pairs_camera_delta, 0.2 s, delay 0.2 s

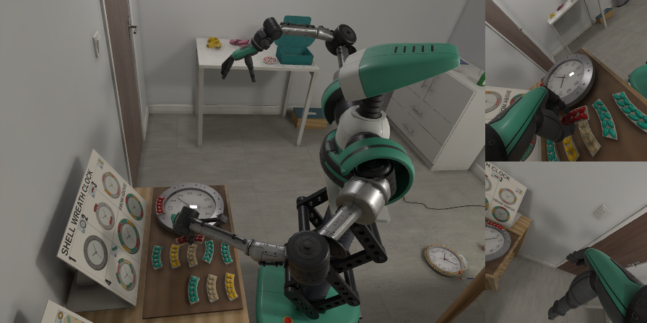R -15 -330 1294, -9 78 62, -99 -13 1, 96, tips 15 -12 123, 21 106 124, 4 106 125, -13 107 122, -28 104 102. L -171 244 1076, -8 78 62, 19 62 -76, 11, tips 15 -27 125, 15 -64 126, 7 -44 67, -10 -41 60, -21 -41 54. Base. Camera 955, 10 -78 -62

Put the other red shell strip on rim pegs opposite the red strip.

R: position x=+0 y=+0 z=+0 | L: position x=+33 y=-41 z=+58 rotation rx=-2.8 ry=+25.8 rz=+20.6 grip=-11 thumb thumb_x=+0 thumb_y=-7 thumb_z=-2 index index_x=+1 index_y=+7 index_z=-2 middle middle_x=+0 middle_y=+0 middle_z=+0 ring ring_x=+0 ring_y=+0 ring_z=+0 little little_x=+0 little_y=+0 little_z=+0 | base forward=+0 left=+0 turn_left=+0.0
